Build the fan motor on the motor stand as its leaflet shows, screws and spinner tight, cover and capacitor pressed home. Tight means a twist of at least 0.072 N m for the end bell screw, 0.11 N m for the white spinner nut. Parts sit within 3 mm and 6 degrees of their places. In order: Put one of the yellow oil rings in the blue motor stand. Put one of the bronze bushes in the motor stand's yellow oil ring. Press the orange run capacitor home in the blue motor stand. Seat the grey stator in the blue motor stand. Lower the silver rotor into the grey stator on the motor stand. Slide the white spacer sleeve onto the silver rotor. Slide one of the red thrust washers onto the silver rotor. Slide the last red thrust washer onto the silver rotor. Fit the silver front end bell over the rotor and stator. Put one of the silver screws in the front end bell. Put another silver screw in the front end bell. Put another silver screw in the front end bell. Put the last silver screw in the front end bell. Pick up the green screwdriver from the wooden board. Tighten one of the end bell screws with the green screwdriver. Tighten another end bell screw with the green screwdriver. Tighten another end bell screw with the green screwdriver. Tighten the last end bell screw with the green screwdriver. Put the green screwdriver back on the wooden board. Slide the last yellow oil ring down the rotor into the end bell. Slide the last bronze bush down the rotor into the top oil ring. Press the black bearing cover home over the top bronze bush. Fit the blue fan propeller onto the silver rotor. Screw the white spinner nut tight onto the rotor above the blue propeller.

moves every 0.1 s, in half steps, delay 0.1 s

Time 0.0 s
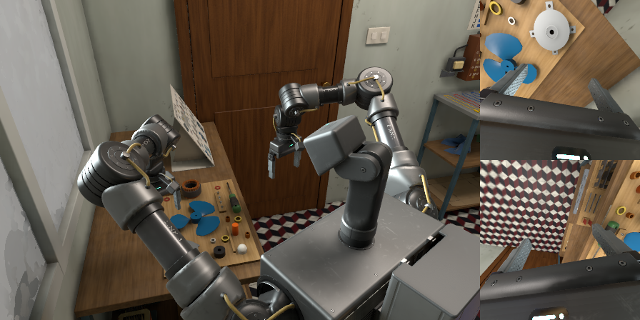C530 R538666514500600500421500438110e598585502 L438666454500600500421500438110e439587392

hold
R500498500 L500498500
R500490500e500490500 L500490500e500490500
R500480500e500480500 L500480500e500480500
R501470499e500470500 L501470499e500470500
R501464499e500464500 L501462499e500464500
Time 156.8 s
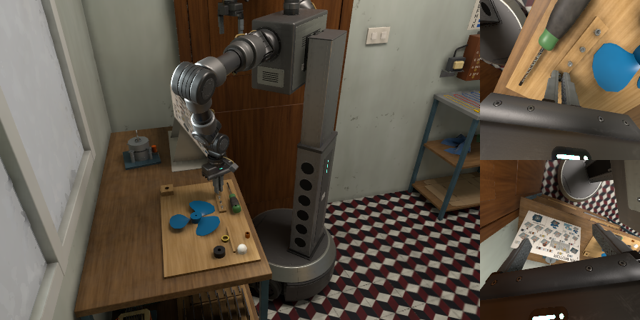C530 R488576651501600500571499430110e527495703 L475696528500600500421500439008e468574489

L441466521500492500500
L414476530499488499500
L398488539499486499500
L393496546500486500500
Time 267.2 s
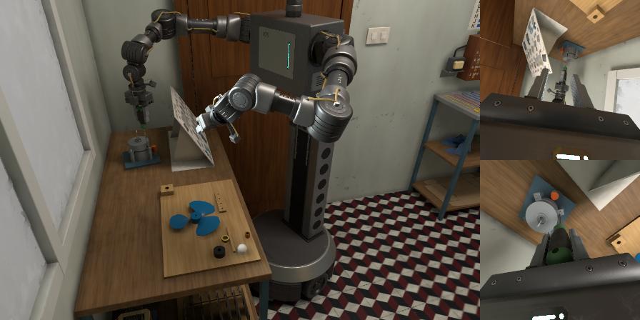C530 R391654599499600500587501451033e415563651 L468626522455562564418500442040e559594468

hold
hold
hold
R504506502500536497500
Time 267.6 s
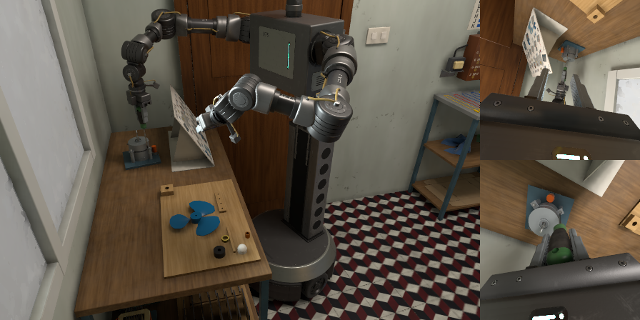C530 R391654599499600500577501436033e415563651 L468626522455562564418500442040e559594468

R503506503500566497500e499512501
R503506503500556497500
R503506500
hold
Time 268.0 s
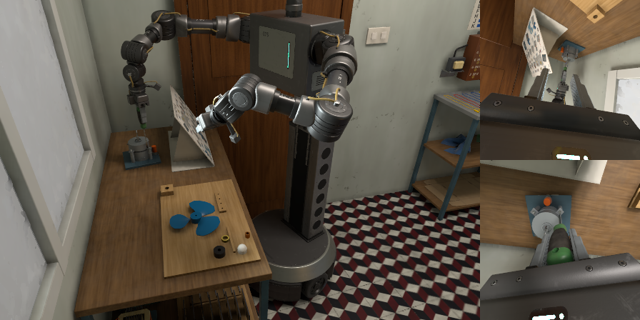C530 R391654599499600500552501415033e415564651 L468626522455562564418500442040e559593468

hold
R501494499500450497500
R501484499500400497500
R501486499500376497500e505468490
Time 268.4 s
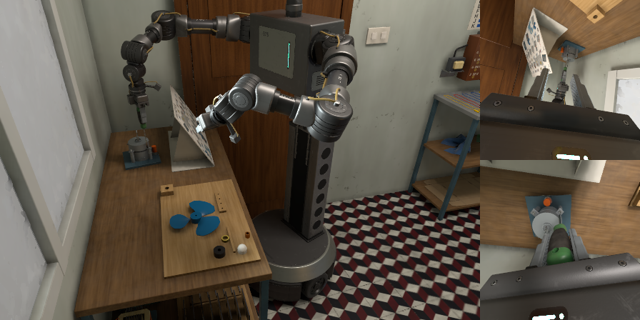C530 R391653599500600500577500436033e415562651 L468626522455562564418500442040e559593468

R500496497500374500500e506468486
R501502499500372500500
R501502499500370500500
R500500497500370500500e503488494
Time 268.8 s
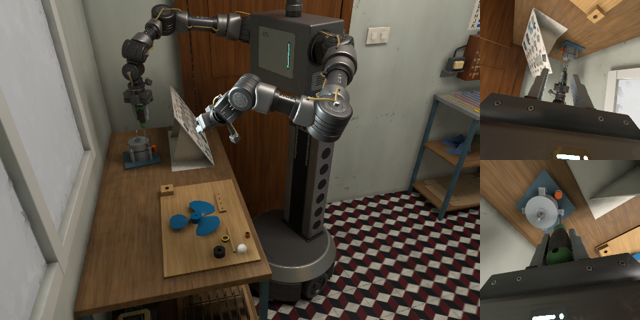C530 R391652598501600500598499520033e416557648 L468626522455562564418500442040e559594468

R500500500499372501500e499504501
R500498500499374501500
R503498500500372500500e500500503
R503500500500372500500
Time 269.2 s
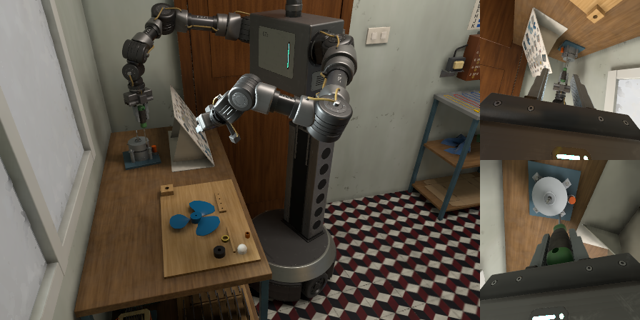C530 R391652598500600500556500583033e416557648 L468626522455562564418500442040e559593468

R503500500500372500500e500500500
R503500500500372500500e500500503
R501500501500372500500
R501504501500372500500e498506504
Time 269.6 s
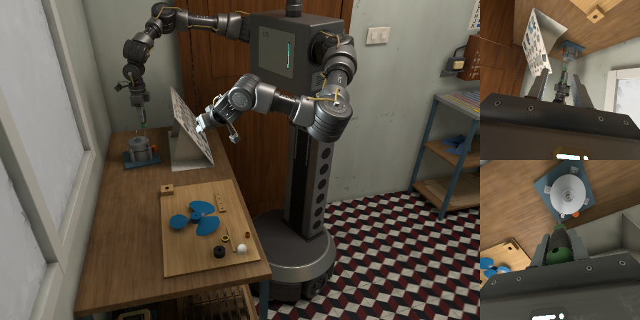C530 R392653598500600500471500596033e416556648 L468626522455562564418500442040e559594468

R501506501499388501500
R501510501500464500500
R500508500500548500500
R500506500500598500500
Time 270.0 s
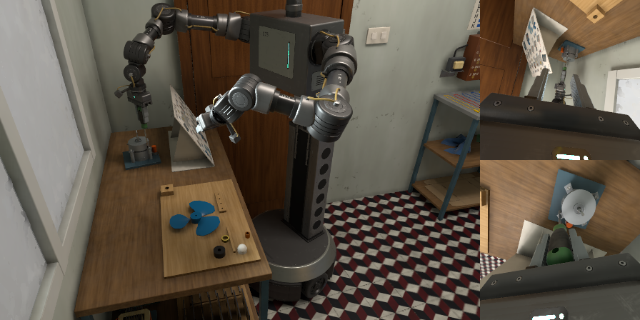C530 R391654598500600500435500576033e416558649 L468626522455562564418500442040e559593468

R500506500499602499500
R499506499499568499500
R500506500500530500500
R500506500
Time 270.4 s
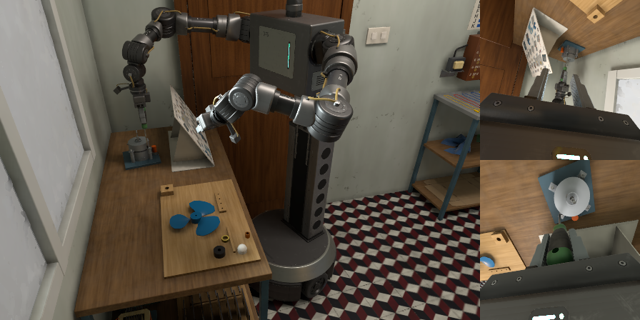C530 R391654598500600500477500597033e415562650 L468626522455562564418500442040e559593468

R500506500500502500500
R499506501
R499506501500520500500
R497506500500554500500
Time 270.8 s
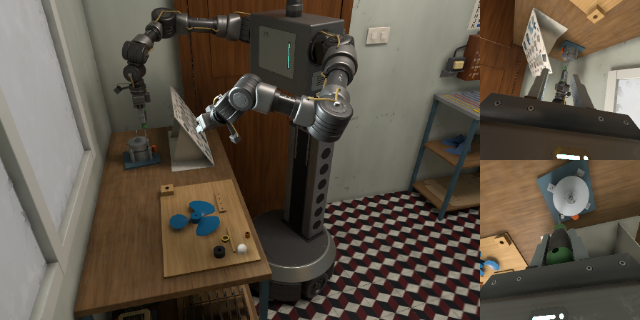C530 R392654598500600500479500598033e415562650 L468626522455562564418500442040e559593468

R497506500500562500500
R499506501500540500500
hold
hold
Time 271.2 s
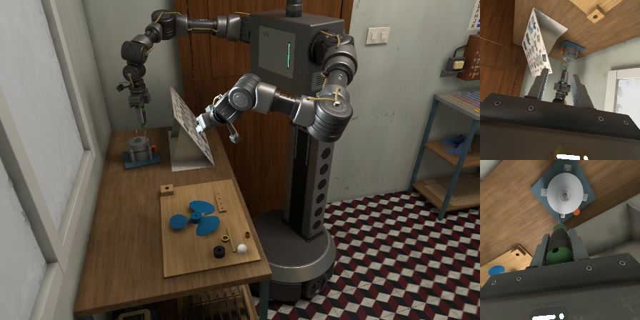C530 R391654598500600500510500599033e415564650 L468626522455562564418500442040e559593468

hold
R499506501500546500500e500502500
R497506500500586500500e500498500
R497506500500572500500
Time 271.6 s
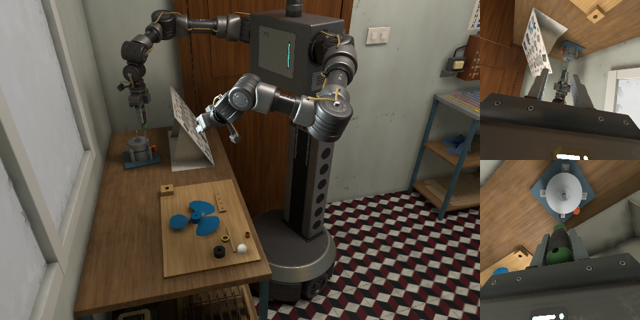C530 R391654598500600500538500593033e415563650 L468626522455562564418500442040e559593468

R497506500500532500500
hold
hold
R499506501500546500500e500504500
